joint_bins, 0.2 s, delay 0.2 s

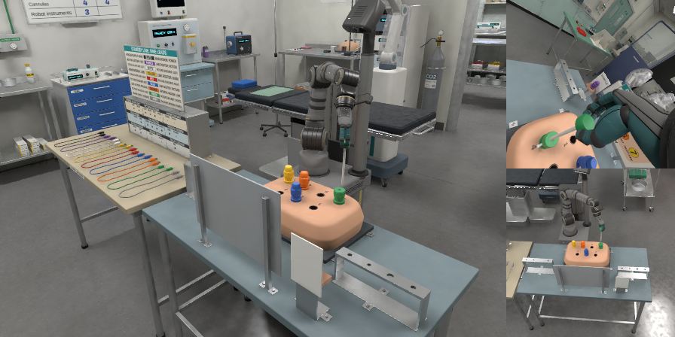R joints -27 -11 27 98 -12 58 29, 298 324 332, 0 0 -100, 87 50 0, 23, tips 13 20 104, 20 56 105, 5 56 105. Torso joints 472. Base. Camera 1272 984 757, -60 -69 -40, -74 67 -4

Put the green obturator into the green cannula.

129 129 127 129 128 126 127 26 128 128 128 128 128 128 128 128 128 128 128 128 128
